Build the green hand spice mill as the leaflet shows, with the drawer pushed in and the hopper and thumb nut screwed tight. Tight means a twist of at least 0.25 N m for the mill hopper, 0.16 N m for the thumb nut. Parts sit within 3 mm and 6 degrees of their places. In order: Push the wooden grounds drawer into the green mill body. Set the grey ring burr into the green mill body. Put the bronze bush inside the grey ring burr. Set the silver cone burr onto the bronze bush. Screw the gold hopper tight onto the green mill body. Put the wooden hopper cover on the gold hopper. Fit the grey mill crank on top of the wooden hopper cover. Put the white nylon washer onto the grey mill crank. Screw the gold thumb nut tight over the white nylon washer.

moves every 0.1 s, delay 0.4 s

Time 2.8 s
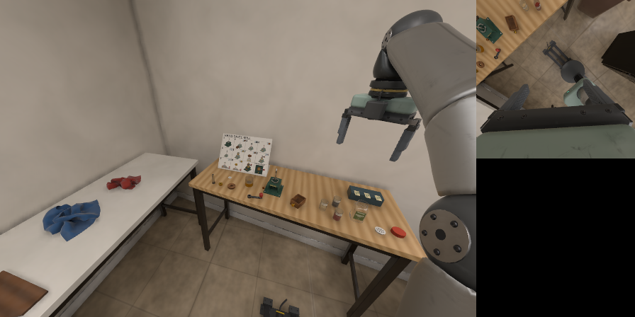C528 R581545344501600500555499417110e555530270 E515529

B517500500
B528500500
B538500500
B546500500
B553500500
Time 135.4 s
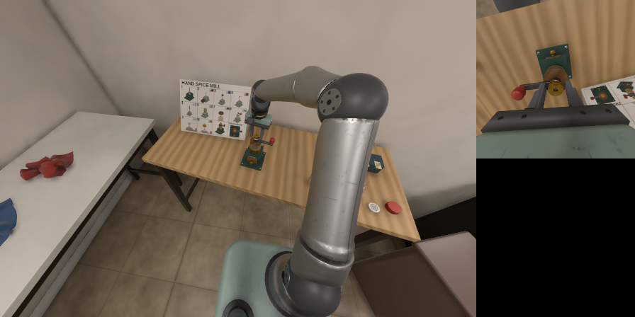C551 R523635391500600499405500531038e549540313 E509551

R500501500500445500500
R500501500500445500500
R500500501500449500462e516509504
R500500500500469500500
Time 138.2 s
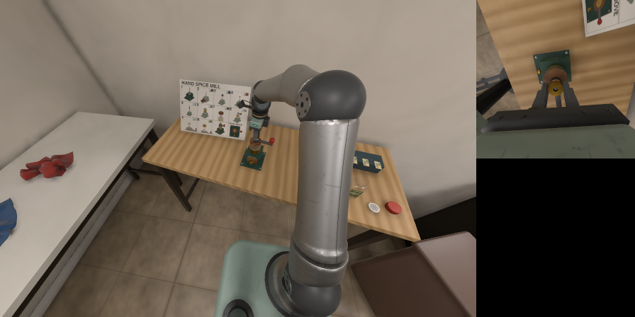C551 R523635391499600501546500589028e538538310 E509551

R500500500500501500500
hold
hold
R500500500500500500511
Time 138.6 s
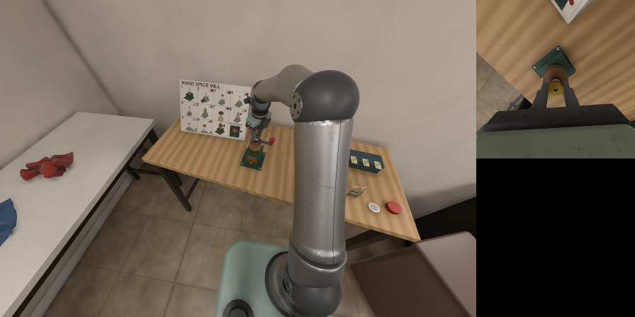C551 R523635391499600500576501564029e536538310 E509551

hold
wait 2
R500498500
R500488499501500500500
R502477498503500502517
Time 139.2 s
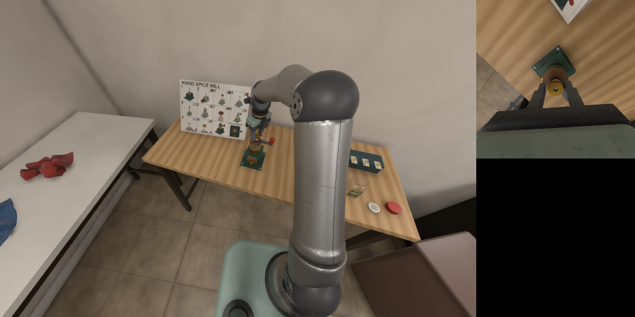C551 R523635391499600500577501564040e536538310 E509551

R507467492508500507500
R513464485514500512529
R517467479520500517500
R518475477522500519519
R518479478521500518500
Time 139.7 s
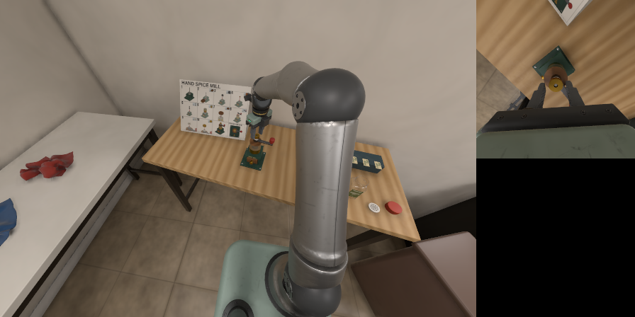C551 R523630391498600503577500564054e536536307 E509551

R516482481518500516506
R512487487513500511500
R507492492509500507500
R503496496505500504500
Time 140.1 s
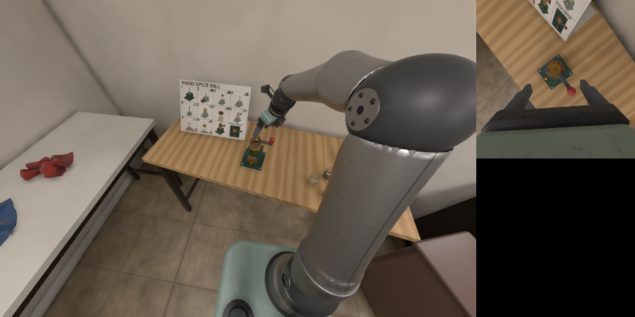C551 R530616383475592529577500564103e545524284 E509551

R502497498502500502500
hold
R500500500
hold
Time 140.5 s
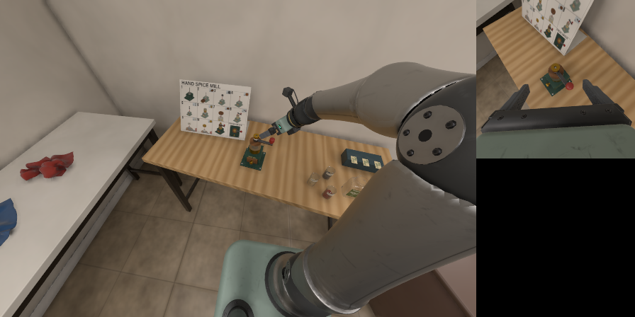C551 R535610376460578548577500564109e546520270 E509551

hold
hold
hold
hold
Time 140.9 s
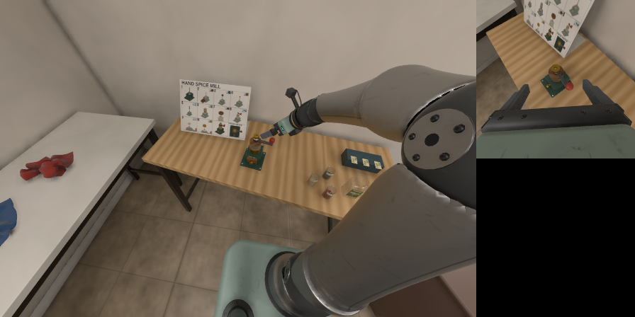C551 R536609376459577549577500564109e546520269 E509551

hold
hold
hold
hold
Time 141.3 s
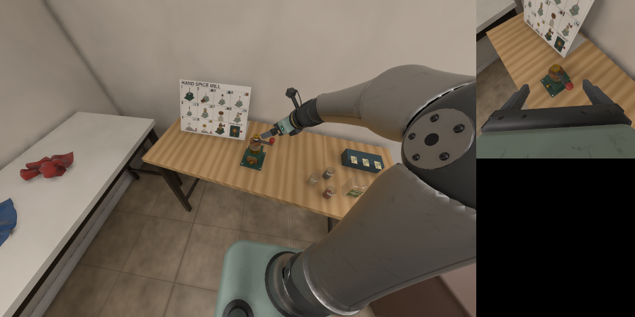C551 R536609376459577549577500564109e546520269 E509551

hold
hold
hold
hold
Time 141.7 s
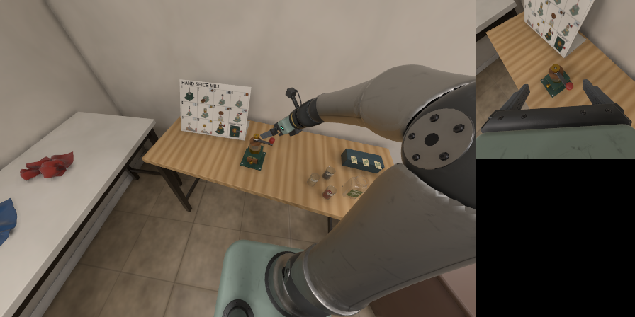C551 R536609376459577549577500564109e546520269 E509551

done
